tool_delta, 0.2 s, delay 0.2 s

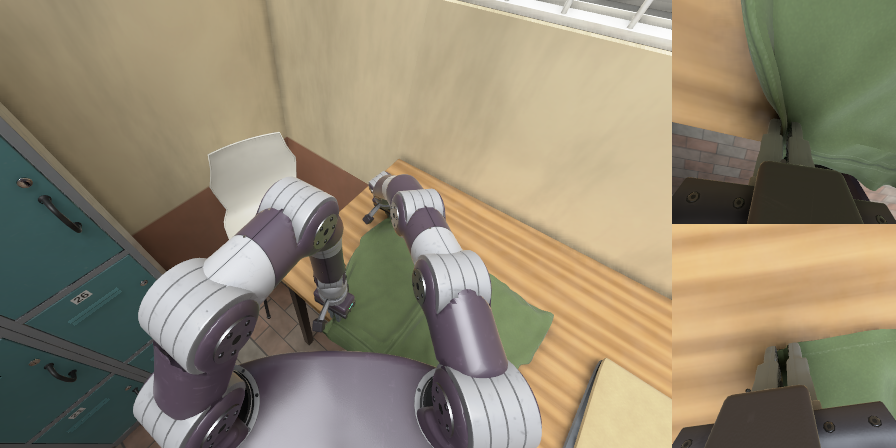R 200 794 640, 31 91 27, 76 -7 -64, 12. L 3 798 289, 7 100 -5, 84 -9 -54, 9. Base. Camera 1612, 0 80 60, 100 0 0

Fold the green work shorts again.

R499504502499499500494 L500503502500500500495 B500500500
